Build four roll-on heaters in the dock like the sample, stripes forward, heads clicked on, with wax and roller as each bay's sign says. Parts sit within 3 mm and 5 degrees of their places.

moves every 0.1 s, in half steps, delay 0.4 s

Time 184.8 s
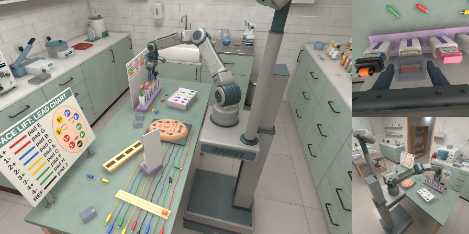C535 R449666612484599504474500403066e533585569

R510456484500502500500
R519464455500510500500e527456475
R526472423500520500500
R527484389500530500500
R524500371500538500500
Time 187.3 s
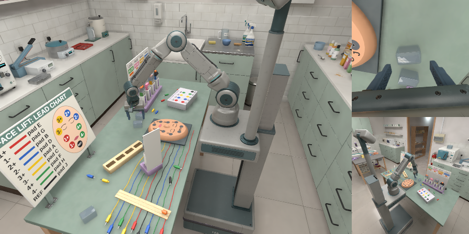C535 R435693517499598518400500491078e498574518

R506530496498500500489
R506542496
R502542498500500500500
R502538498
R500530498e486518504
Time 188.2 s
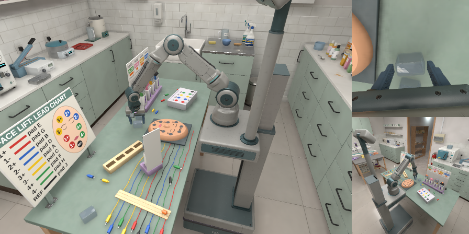C535 R436702517498598517400500491067e495578518

R500500502500500500460
R500500502500500500460
R500500500500500500490
R500500500500500500490
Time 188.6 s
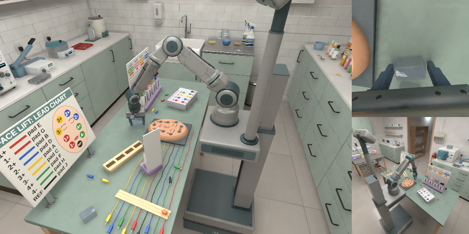C535 R436704517498598517400500491067e494580518

R500500500500500500490
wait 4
R502476500
R504450504500498500500
R517418522500492500500
R529404541500484500500
R542396565500476500500
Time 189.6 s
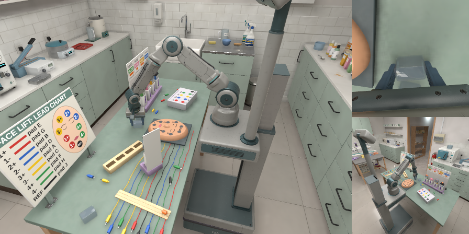C535 R436704517498598517400500491056e494580518

R548400583500470498500e595440543
R549410599500466498500
R547418607498464498500
R543426613498462498500
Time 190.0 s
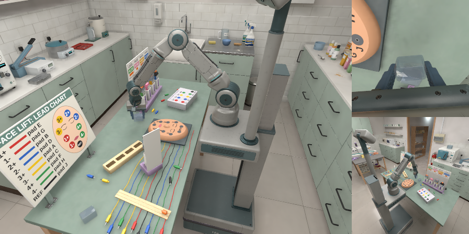C535 R438690521497598517401500485056e503571520

R539430617500462500500
R535436623500462500500e567488544
R529442625500460500500e557498550
R526448631500460498500e546510555
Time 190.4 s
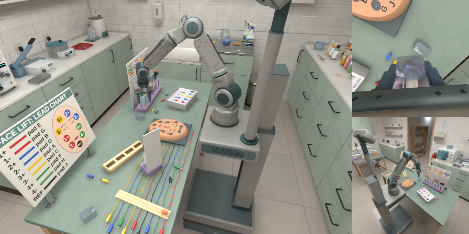C535 R447672539493598516407500464056e521560529

R520454634500460500500e536520557
R516458636500460500500e528530565
R512462638500460500500e520540573
R506470638500462500500e510552578
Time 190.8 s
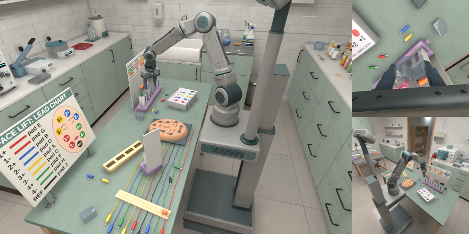C535 R454658563489599513420499440056e535557537

R502480640502462500500e498564580
R496490640502462500500e484578580
R492500638502464500500
R487522624500468500500
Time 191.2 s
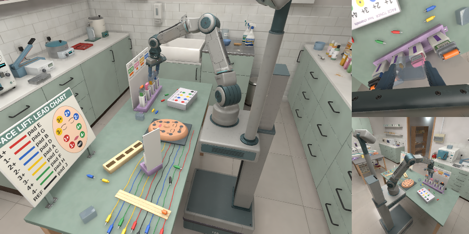C535 R457649591486599509440499420056e541563550

R485538604502474500500
R486548566502484500500
R491542532502492500500
R496526510
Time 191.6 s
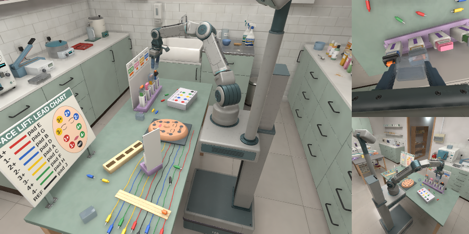C535 R457647619484599505462499408056e539578566

hold
hold
hold
hold
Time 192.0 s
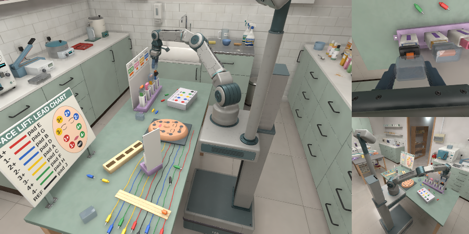C535 R455655634484599503474499403056e531593574

hold
R502510496
R504518494
R504524496
R502524500
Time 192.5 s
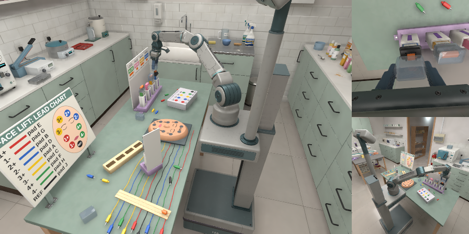C535 R454656634483599504474499403056e531594575

R500526500
R500522500
R500518500
R500516500
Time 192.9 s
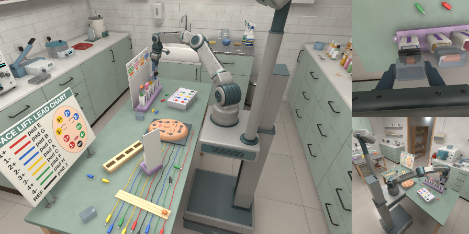C535 R455660634483599504474499403056e532593575

R498516500
R498514502
R498508502
R500502500
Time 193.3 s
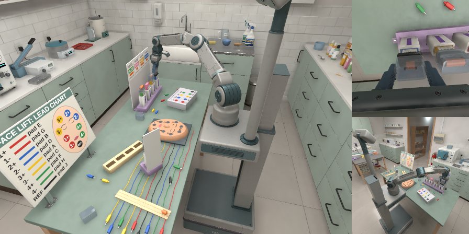C535 R455664634483599504474499403056e532595576

hold
hold
hold
R500502500500500500510
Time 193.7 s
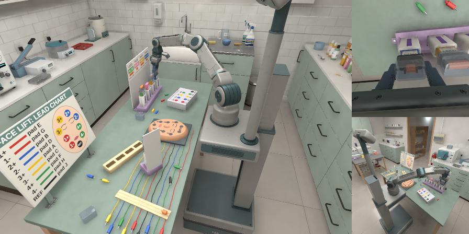C535 R455666634483599504474499403056e532596576

hold
hold
hold
hold
hold
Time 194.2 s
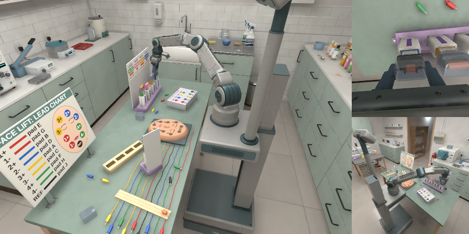C535 R455666634483598504474499403056e532595576

R500478500
R500458500
R504450496
R512460492500502500500e516480496
R538464483500506500500
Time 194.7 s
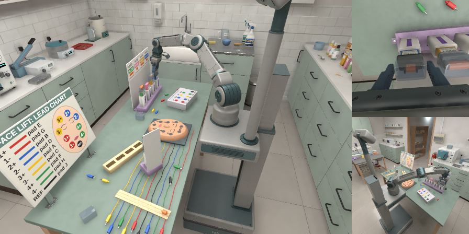C535 R455666634483598504474499403066e532596576

R565468472500510500500
R597472461500514500500
R617480457500516500500
R629488454498518498500e603418449
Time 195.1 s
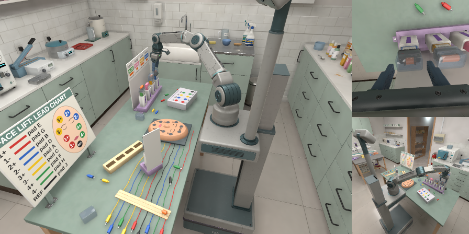C535 R455658633483598504474500403066e533592575

R633494454498520498500
R633498454498520498500
R633500456498520500506
R633500456498520500500
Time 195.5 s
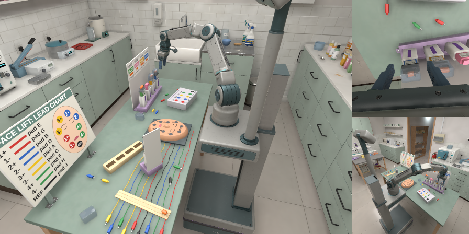C535 R473653627483598506466500406066e549577569

R633504458498520498500e560452422
R633506456500520498500e552458423
R631506456500520498500
R633506456498520498500
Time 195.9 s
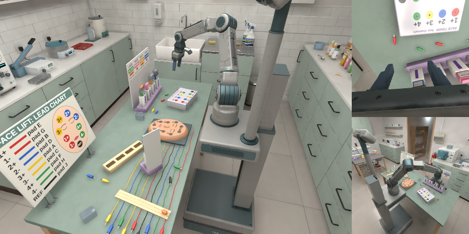C535 R499652618485599508453500412072e567562555

R631508458498520498500
R633510458498520500500
R633510458498520500500
R633510458498522498500e508486442
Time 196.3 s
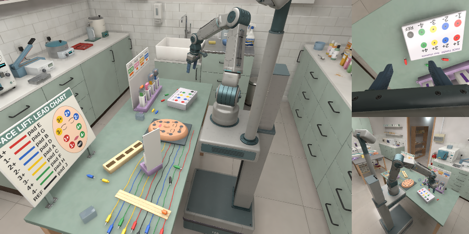C535 R526653610486599510441500419072e577553539

R631510458498522498500e507490450
R633510458500520498500e505492458
R633510458500520498500
R633512458498520498500
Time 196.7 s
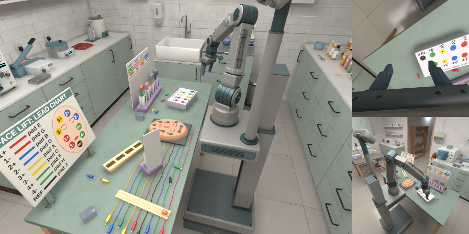C535 R553655601488599511430499428072e580548524

R631514458498520500500
R633512458500522500500
R633512458500522498500
R633512458498522498500
